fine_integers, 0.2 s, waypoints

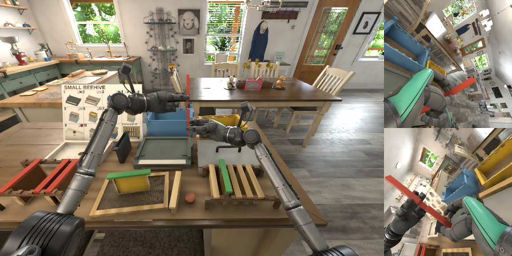R 594 7 1122, -3 100 0, 97 3 -25, 28, tips 15 26 124, 24 68 126, 6 68 125, -10 40 63, -22 39 57. L 627 23 1223, 2 -100 1, -94 -2 34, 10, tips 15 -34 124, 23 -59 125, 6 -59 125, -10 -42 56, -22 -42 51. Base. Head 0 30. Camera 108 0 1421, 85 0 -53, 0 -100 0
59420,745,112161,-13023,-10366,-9948,2781,1491,2552,12410,2367,6823,12550,607,6844,12518,-979,3993,6297,-2182,3950,5748,62737,2300,122305,13593,-9247,9699,981,1528,-3417,12402,2325,-5870,12533,583,-5926,12478,-1042,-4218,5610,-2207,-4220,5069,0,0,0,9,5225

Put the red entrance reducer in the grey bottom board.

59445,-351,112119,-13023,-10367,-9949,2825,1436,2503,12410,2364,6744,12544,604,6766,12516,-979,3994,6538,-2156,3962,5900,62707,2339,122318,13593,-9248,9696,0,1640,-4423,12104,2250,-5311,12397,556,-5506,12293,-970,-4167,5649,-2141,-4137,5101,12,36,-1,5,5234
